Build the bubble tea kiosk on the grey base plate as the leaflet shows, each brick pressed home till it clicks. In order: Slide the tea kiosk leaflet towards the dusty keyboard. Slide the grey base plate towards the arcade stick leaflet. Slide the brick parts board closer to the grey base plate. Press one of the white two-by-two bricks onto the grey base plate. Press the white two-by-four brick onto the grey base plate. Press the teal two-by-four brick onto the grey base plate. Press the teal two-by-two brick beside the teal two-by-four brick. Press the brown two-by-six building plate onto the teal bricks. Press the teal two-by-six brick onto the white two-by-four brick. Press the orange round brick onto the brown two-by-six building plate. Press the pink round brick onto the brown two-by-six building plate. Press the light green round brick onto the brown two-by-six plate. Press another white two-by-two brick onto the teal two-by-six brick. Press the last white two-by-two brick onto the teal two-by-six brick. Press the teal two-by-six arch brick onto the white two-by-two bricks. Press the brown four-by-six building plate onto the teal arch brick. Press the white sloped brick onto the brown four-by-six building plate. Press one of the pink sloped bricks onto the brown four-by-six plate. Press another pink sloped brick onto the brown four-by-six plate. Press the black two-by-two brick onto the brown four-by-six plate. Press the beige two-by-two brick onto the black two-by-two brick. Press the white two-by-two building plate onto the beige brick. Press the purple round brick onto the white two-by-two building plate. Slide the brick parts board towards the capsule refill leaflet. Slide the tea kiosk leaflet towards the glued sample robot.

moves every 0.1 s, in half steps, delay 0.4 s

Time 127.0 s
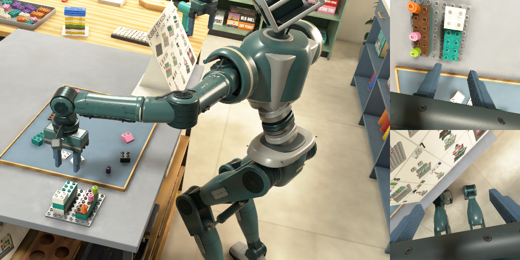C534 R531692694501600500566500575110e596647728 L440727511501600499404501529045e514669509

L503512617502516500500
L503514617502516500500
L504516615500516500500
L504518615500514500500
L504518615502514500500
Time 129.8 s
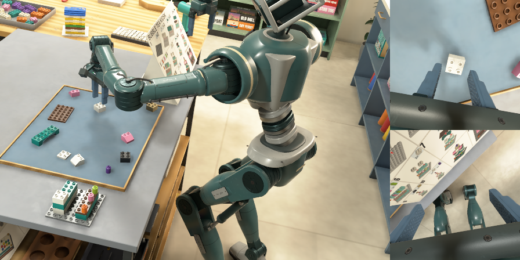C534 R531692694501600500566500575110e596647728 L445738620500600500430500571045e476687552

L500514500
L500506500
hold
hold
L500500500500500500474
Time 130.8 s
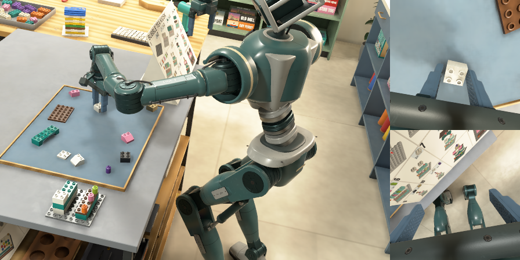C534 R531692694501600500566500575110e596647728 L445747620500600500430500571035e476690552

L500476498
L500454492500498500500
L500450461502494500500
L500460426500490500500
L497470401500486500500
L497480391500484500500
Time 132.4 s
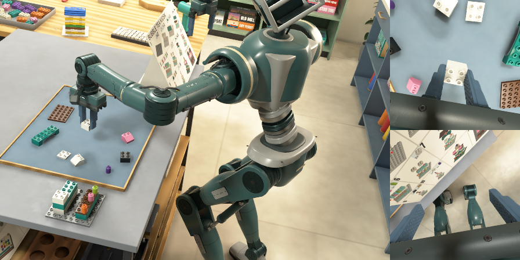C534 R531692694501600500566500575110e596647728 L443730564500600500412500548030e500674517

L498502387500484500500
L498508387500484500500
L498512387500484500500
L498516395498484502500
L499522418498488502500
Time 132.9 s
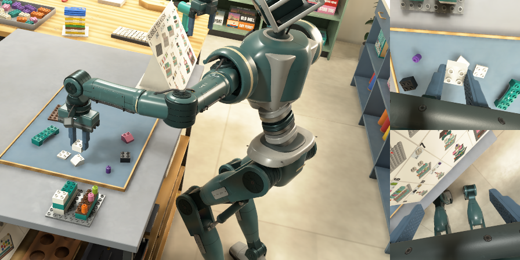C534 R531692694501600500566500575110e596647728 L442729532500600500406500533030e513669509

L498526451498492500500
L499518477
hold
hold
hold
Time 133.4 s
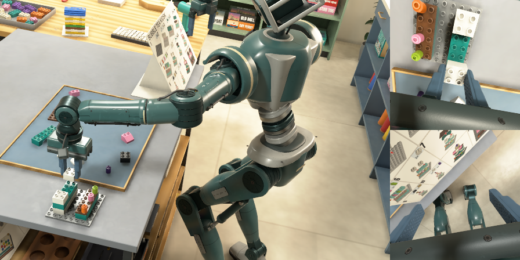C534 R531692694501600500566500575110e596647728 L442733505500600500402500520030e517668508

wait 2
L500504502
L500506502500502500500
L500508502e496510499
L500510502
L500510500
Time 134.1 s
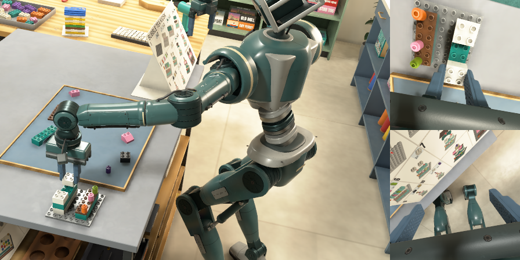C534 R531692694501600500566500575110e596647728 L442735504500600500402500519030e516668508

L500508500
L500510500
L500514500
L500518500
L500520500
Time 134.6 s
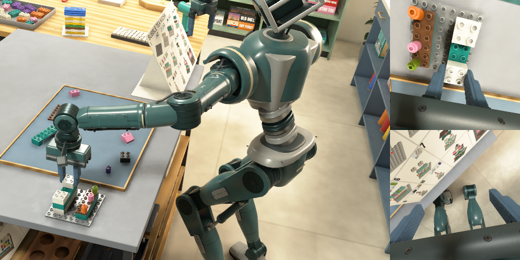C534 R531692694501600500566500575110e596647728 L442737504500600500402500520030e516669508

L500518500
hold
hold
L500510500
L500504500500500498510
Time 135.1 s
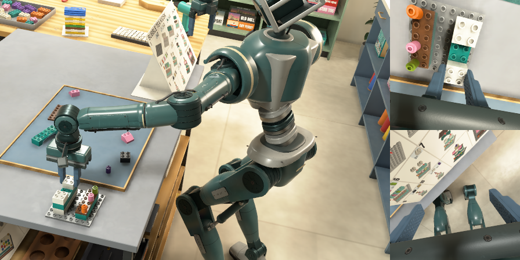C534 R532692694500600500566500575110e596647728 L442738504500600499402500520030e515670508

L500502500500500498508
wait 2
L500496500
L498478502
L496458507500502500504
L482454535500504500500
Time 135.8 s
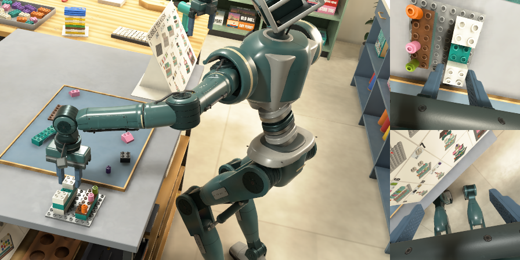C534 R531692694501600500566500575110e596647728 L442738504501600499402501520038e515670508

L465462566500508500505
L455478586500512500500
L451492596500512500500
L448506597500512500500
L448514597500512500500
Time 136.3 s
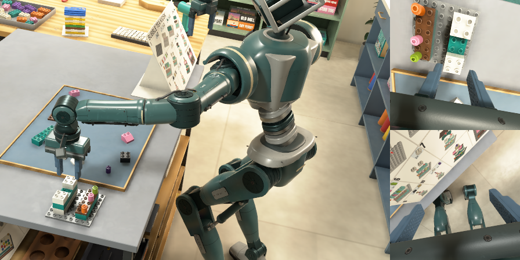C534 R531692694501600500566500575110e596647728 L440731508501600500402501521042e514669509

L450520598500512500500
L450524598500512500500
L449524595502512502500
L451526594502512502500e444526561
L454526588500512500500
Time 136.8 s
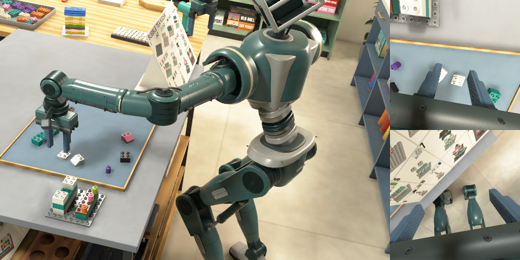C534 R531692694501600500566500575110e596647728 L427729533501600499405501532044e500674518

L458520581500510500500
L469516559500508502500
L480510535
L493506515
hold
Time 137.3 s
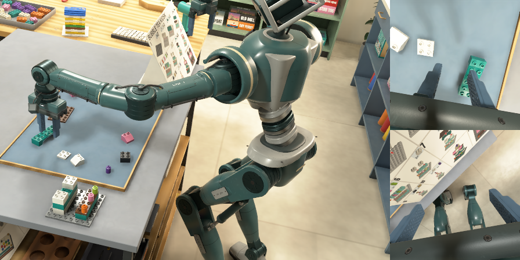C534 R531692694501600500566500575110e596647728 L413736560501600500410501543044e484682535

L500500498
hold
L498502500
L496514499
L496528499
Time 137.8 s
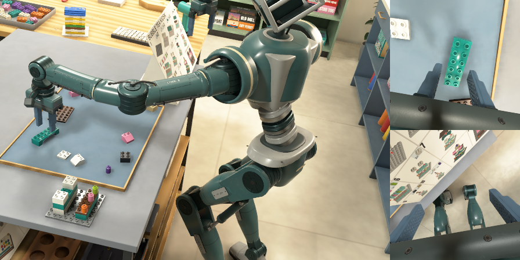C534 R531692694501600500566500575110e596647728 L408739569500600500411500546044e479685543

L498534500
L498532500
L500522500
L500512500
L500506500
hold
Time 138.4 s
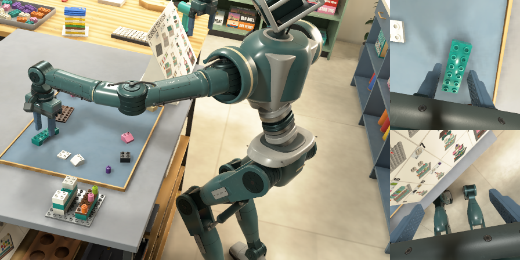C534 R531692694501600500566500575110e596647728 L408744569500600500411500546044e479686544

hold
L500498500500502500475
hold
L500500500
hold
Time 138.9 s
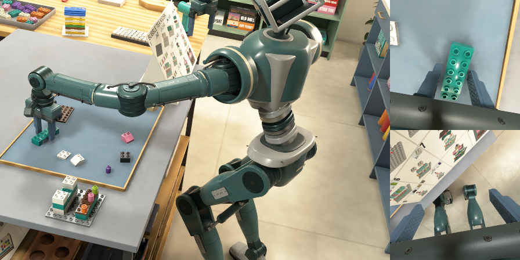C534 R531692694501600500566500575110e596647728 L408747568500600500411500546044e479687544

hold
hold
L500476498
L504452493500498500500
L518444465500494500500
L531450431500492500500
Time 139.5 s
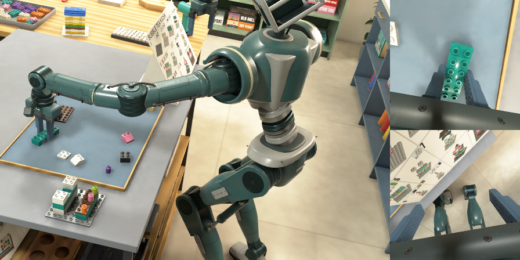C534 R531692694501600500566500575110e596647728 L408747569500600500412500547030e479687544

L540458408502490498500
L546464400500490498500
L547468398500488500500
L546470400500488500500
L548472394500488498500
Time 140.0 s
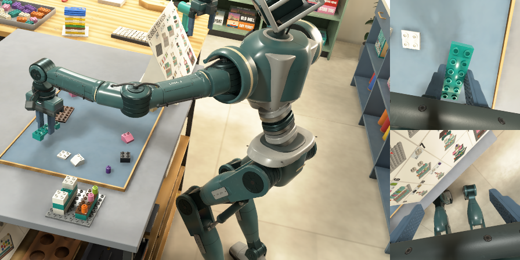C534 R531692694501600500566500575110e596647728 L411736561499600500410499543030e483683536

L548474394500488498500
L550480394500488500500e556478459
L550490394500488500500e555482465
L548502394500488500500e547488471
L544514401500488500500
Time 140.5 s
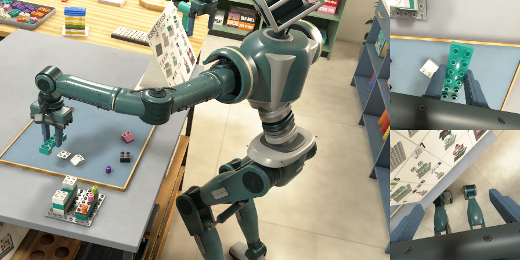C534 R531692694501600500566500575110e596647728 L424727532500600500406500533030e498675519

L535524426500492500500
L523528452498494500500
L509520477
hold
L500500500
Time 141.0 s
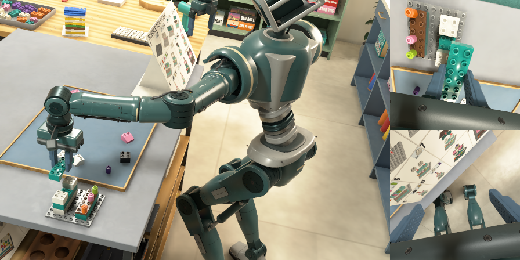C534 R531692694501600500566500575110e596647728 L437726503500600500402500522030e512670510

hold
hold
L500502500
L500506500
L500508500
L498508500
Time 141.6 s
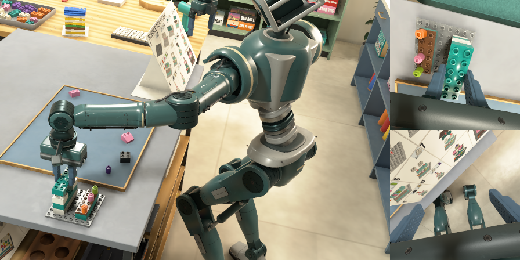C534 R531692694501600500566500575110e596647728 L440730496500600500402500519030e514670509

L498506500
L500506500
L500508500
L500512500
L500516500
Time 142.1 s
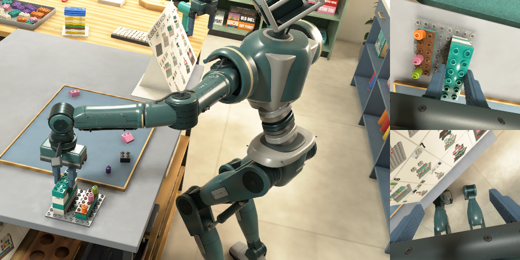C534 R531692694501600500566500575110e596647728 L440732496500600500402500519030e514670509

L500520500500502498500
L500518500
hold
hold
L500508500
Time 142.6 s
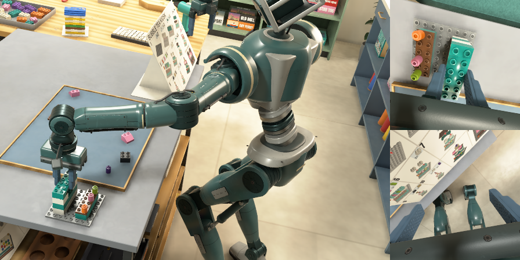C534 R531692694501600500566500575110e596647728 L440733496499600500402499519030e514670509

L500502500500502498510
L500500500500500500508
L500500500502500500500
hold
L499496504500502500505
L496480518500500500500
L492462537500498500519
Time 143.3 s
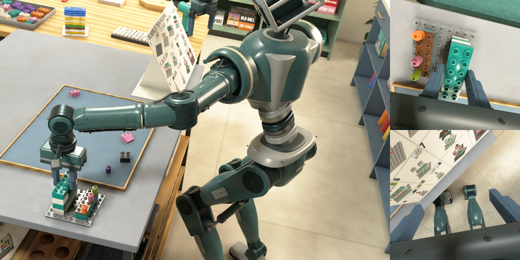C534 R531692694501600500566500575110e596647728 L440733496500600499402500519038e514670509

L483460570
L474470599500498500517e477510509
L470482610
L470488612500498500507
L469496614
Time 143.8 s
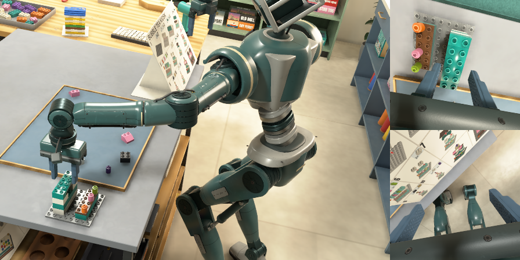C534 R531692694501600500566500575110e596647728 L439729500500600500402500519052e514669509

L469504614500498498500
L471510614
L471514614500498500500
L469518614
L469522612500498500503
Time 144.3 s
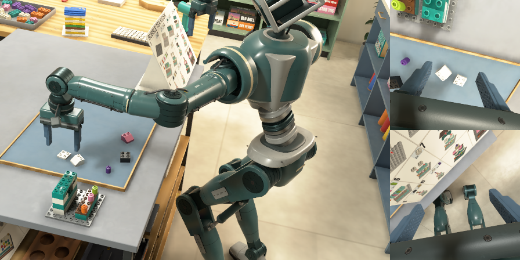C534 R531692694501600500566500575110e596647728 L431723530500600500402500518075e505672514

L472524611
L471524614500498502500
L469522614500498502500
L470522610500498500500e455514582
L472524611500498500500e463512586
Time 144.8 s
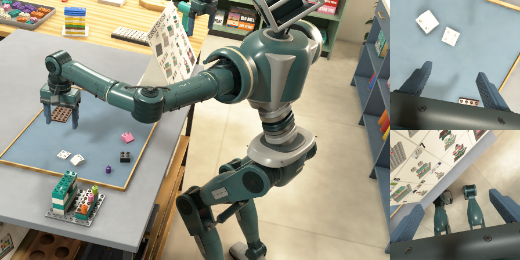C534 R531692694501600500566500575110e596647728 L423728562501600500401501516078e490679527

L473524607
L481530580
L487534548
L494522519502498502500
L499508506
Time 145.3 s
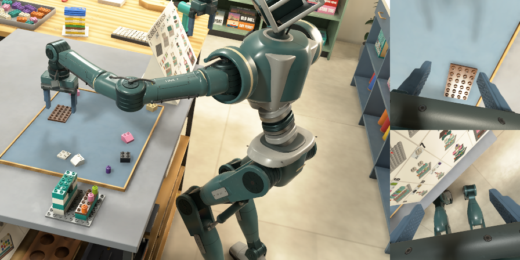C534 R531692694501600500566500575110e596647728 L415734593501600500401501514078e476685550

L500500500500500500500
hold
hold
L500514500
L498530500
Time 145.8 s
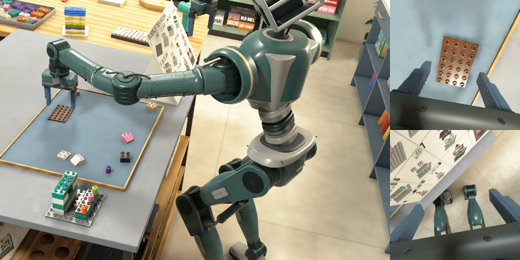C534 R531692694501600500566500575110e596647728 L413740606500600500401500513078e473688561

L498536500
L500532500
L500522500
L500514500
hold
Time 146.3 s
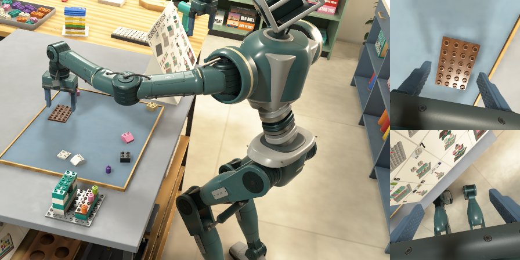C534 R531692694501600500566500575110e596647728 L412744606500600500401500513078e473689562

hold
hold
L500500500500500500473
hold
hold
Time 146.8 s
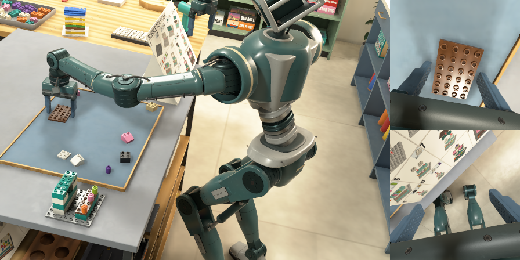C534 R531692694501600500566500575110e596647728 L412749606500600500401500513078e473691562

hold
hold
hold
hold
hold
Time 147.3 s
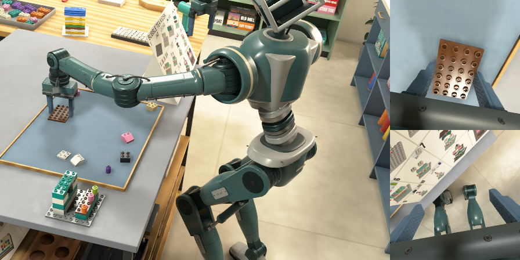C534 R531692694501600500566500575110e596647728 L412749606500600500401500513063e474691562

L500478500
L501454494
L510446465
L517452432
L522460409500502500500
L528466398
L529470394500502498500
L529472394500502498500
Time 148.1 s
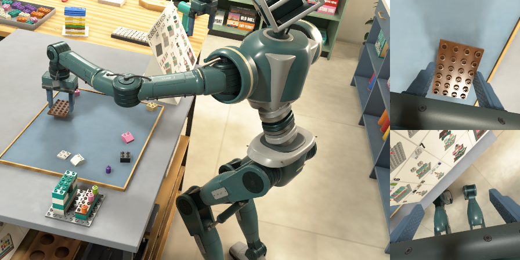C534 R531692694501600500566500575110e596647728 L414740600500600500401500513063e474688558

L527472393
L527470395500502500500
L527470393
L529472394500502498500
L530476392500502498500
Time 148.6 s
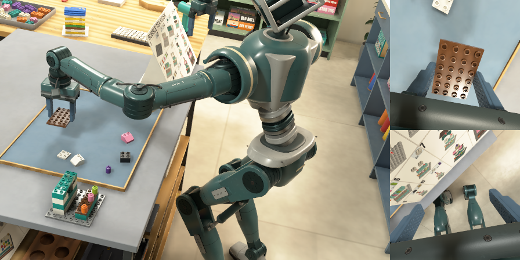C534 R531692694501600500566500575110e596647728 L421731572500600500401500515063e484682535

L528478391500502500500
L528482391
L528488391500502500500e548484469
L530496390e540488474
L530504392e535490479
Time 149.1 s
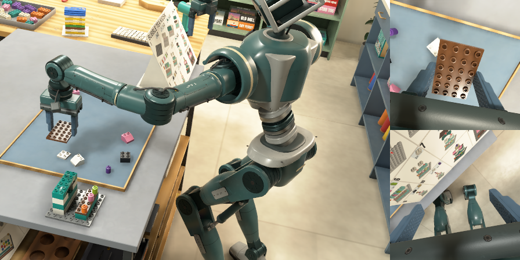C534 R531692694501600500566500575110e596647728 L429723542500600500401500517063e498675519

L527512395500502500500e532490484
L526516399e521496488
L521522423
L512526454
L505518479
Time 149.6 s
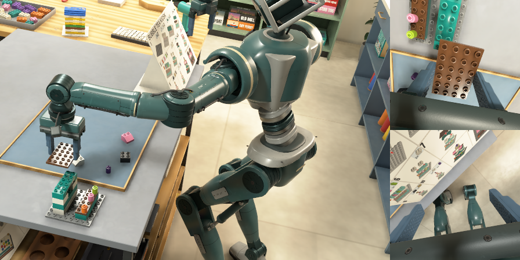C534 R531692694501600500566500575110e596647728 L436722511500600500402500518063e511670510

hold
L500500500
hold
hold
L500502500
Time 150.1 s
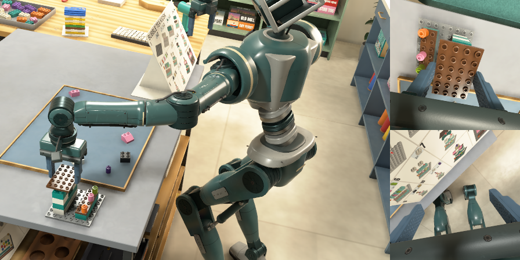C534 R531692694501600500566500575110e596647728 L440727496500600500402500519063e514670509

L500506502
L500508502
L498508500
L498508500
L500506500
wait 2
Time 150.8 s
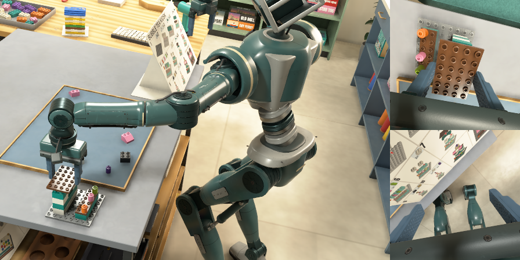C534 R531692694501600500566500575110e596647728 L440728496500600500402500519063e514670509

L500502500
L500504500
L500510500
L500516500
L500522500
L500526500
L500532500
L500534500
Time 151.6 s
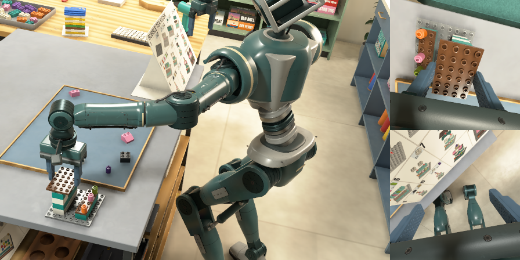C534 R531692694501600500566500575110e596647728 L440729496499600500402500519063e514670509

L500534500
hold
hold
L500536500
L500538500
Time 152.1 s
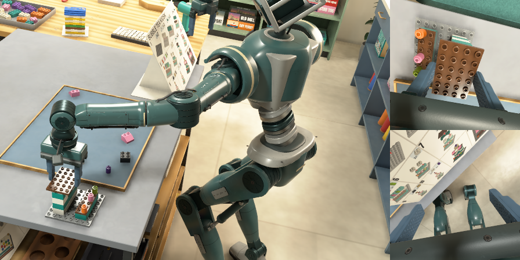C534 R532692694500600499566500575110e596647728 L440729496498600500402498519063e514670509

hold
L500534500499502496500
hold
hold
L500516500
L500504500501502496510
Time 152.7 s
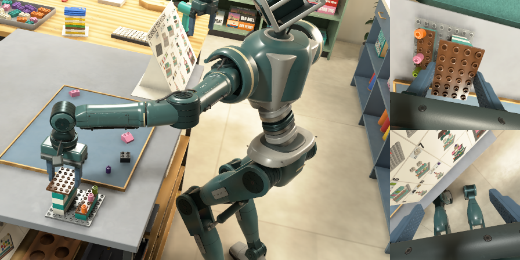C534 R532692694500600499566500575110e596647728 L440730496498600500402498519063e514670509

L500502500500502498508
hold
L502498500
L500498500
L500488500
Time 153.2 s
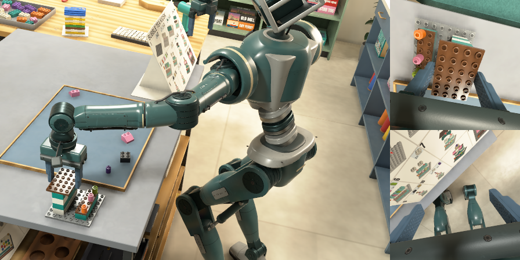C534 R531692694501600500566500575110e596647728 L440731496499600500402500520070e514670509

L500476500
L500476500
L500484498498498500500
hold
L500500500500500500500
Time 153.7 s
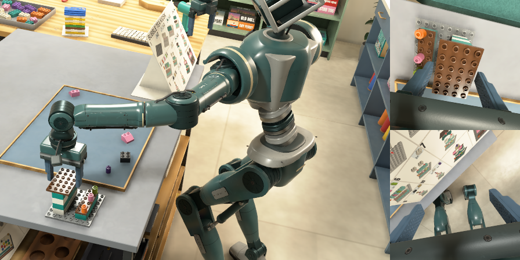C534 R531692694501600500566500575110e596647728 L440729496500600500402500520071e514670509

L500500500500500500460
L500500500500500500460
L500500500500500500460
L500500500500500500460
L500500500500500500467
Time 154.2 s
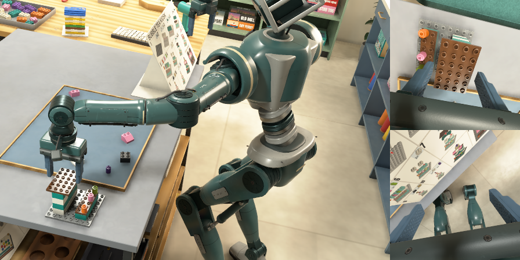C534 R531692694501600500566500575110e596647728 L440726496500600499402500519070e514669509

hold
hold
hold
L500502500
L500508500
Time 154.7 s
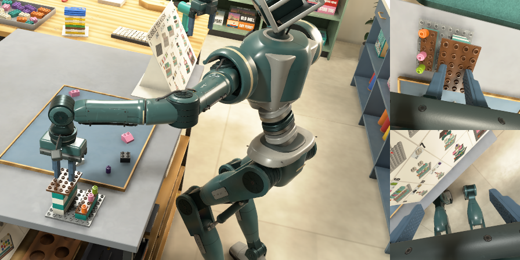C534 R531692694501600500566500575110e596647728 L440726496500600499402500519025e514669509

L500514502
L500516502
L500520500
L500528500
L500536500
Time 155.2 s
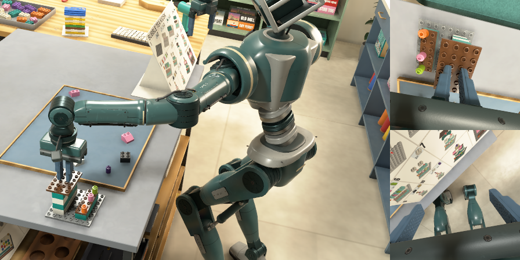C534 R531692694501600500566500575110e596647728 L440727496500600499402500519014e515669509

L498538500
hold
hold
L498520500e502510498
L499504504500502498512
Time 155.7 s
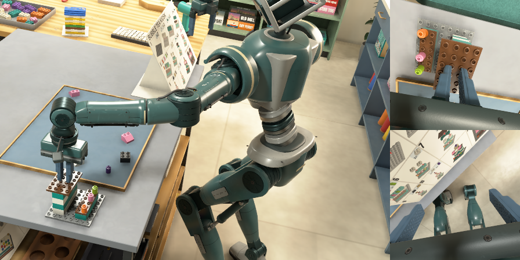C534 R532692694500600499566500575110e596647728 L440727496498600499402498519014e514669509

L500484520500510498500
L498470545500520500527
L500482576500532500500
L500510602500544500512
L498532612500548500500
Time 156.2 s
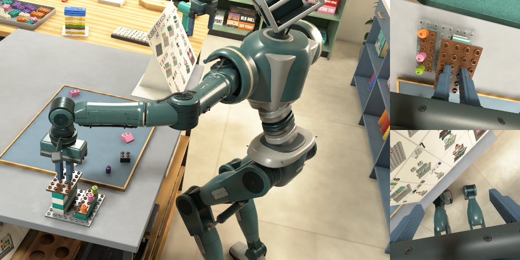C534 R531692694501600500566500575110e596647728 L440727497500600500402500520020e515670508

L499544608500546500500
L500552604500544498500
L500552596502542498500
L499540569502530500500
L501524543500518500500
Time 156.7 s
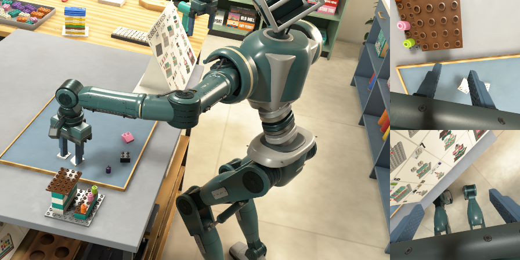C534 R531692694501600500566500575110e596647728 L440728521499600499416500554045e515669508

L500510520500508500500
hold
hold
hold
L500514500
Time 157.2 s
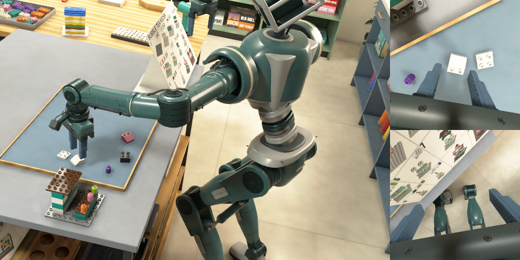C534 R531692694501600500566500575110e596647728 L441739541500600499435501576045e509671512

L500530500500502500500
L500536500e493510503
L500532500
L500520500
L500512500
hold
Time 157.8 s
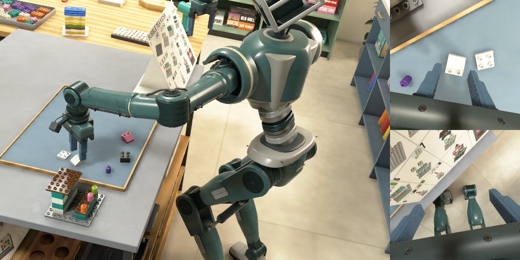C534 R531692694501600500566500575110e596647728 L440742541500600500436500576045e508671512

hold
L500500500500500500474
hold
hold
hold
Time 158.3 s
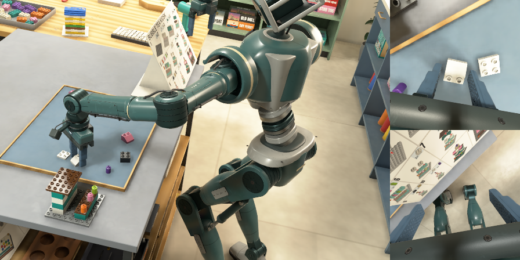C534 R531692694501600500566500575110e596647728 L440747541500600500436500577045e507672512

hold
hold
L500476500
L501452496500494500500
L502444482500474500500
